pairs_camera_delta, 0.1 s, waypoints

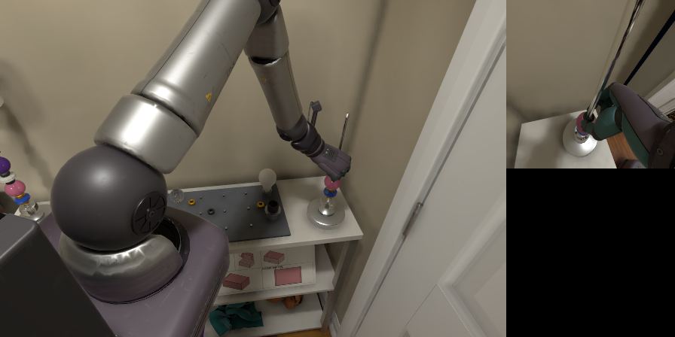R 242 9 885, 19 46 87, 89 29 -35, 9, tips 16 30 124, 15 62 125, 7 45 62, -10 43 56, -22 42 51. Base. Camera 765, 0 -77 -64

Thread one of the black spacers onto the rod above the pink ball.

position x=+0 y=+2 z=+2 rotation rx=+0.0 ry=+0.4 rz=+0.3 grip=-9 thumb thumb_x=+0 thumb_y=+14 thumb_z=-4 index index_x=+2 index_y=-14 index_z=-5 middle middle_x=+0 middle_y=-1 middle_z=+1 ring ring_x=+0 ring_y=+0 ring_z=+0 little little_x=+0 little_y=+0 little_z=+0 | base forward=-1 left=+0 turn_left=+0.0
